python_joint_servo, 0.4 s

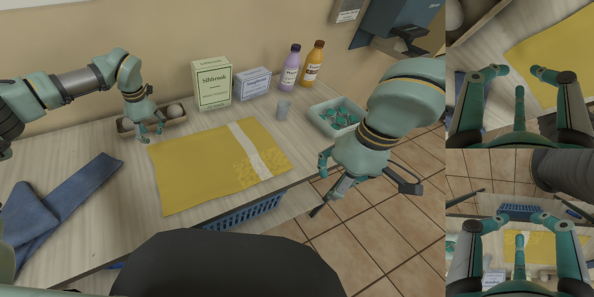R joints -44 139 38 135 -93 66 141, 355 -227 1050, 0 0 -100, -6 100 0, 42, tips 0 -29 146, 25 15 147, -25 15 147. L joints 84 44 -90 84 -126 103 -55, 558 297 955, 0 0 -100, 47 -88 0, 42, tips 0 29 147, 25 -14 146, -25 -14 146. Torso joints 420. Base. Head 5 50. Camera 103 7 1451, 64 6 -77, 9 -100 0
right.servo_j([-0.761, 2.421, 0.668, 2.350, -1.623, 1.150, 2.469])
right.gripper.move(0.042)
right.move_thumb(0.000, -0.029, 0.146)
right.move_index(0.025, 0.015, 0.147)
right.move_middle(-0.025, 0.015, 0.147)
left.servo_j([1.474, 0.771, -1.573, 1.458, -2.195, 1.801, -0.960])
left.gripper.move(0.042)
left.move_thumb(0.000, 0.029, 0.147)
left.move_index(0.025, -0.014, 0.146)
left.move_middle(-0.025, -0.014, 0.146)
torso.move(0.420)
base.move(0.000, 0.000, 0.000)
head.move(0.086, 0.873)

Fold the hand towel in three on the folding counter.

right.servo_j([-0.782, 2.425, 0.692, 2.354, -1.636, 1.156, 2.492])
right.move_index(0.025, 0.014, 0.146)
right.move_middle(-0.025, 0.014, 0.146)
left.servo_j([1.463, 0.778, -1.575, 1.424, -2.191, 1.785, -0.982])
torso.move(0.421)
